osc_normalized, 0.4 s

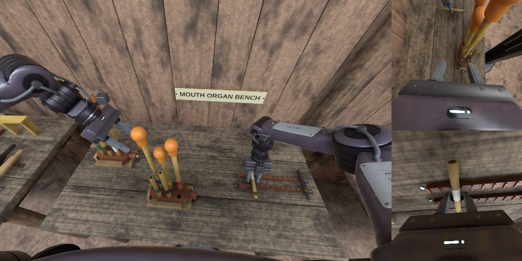R 456 -240 24, -37 0 -93, 0 -100 0, 34. L 421 249 322, -3 -59 -81, -100 4 1, 52. Base. Camera 134 7 732, 65 5 -76, 8 -100 0

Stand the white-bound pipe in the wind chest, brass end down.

[0.003, 0.003, 0.002, 0.000, 0.000, 0.000, 1.00, 0.000, 0.000, 0.000, 0.000, 0.000, 0.000, 0.05, 0.000, 0.000, 0.000]
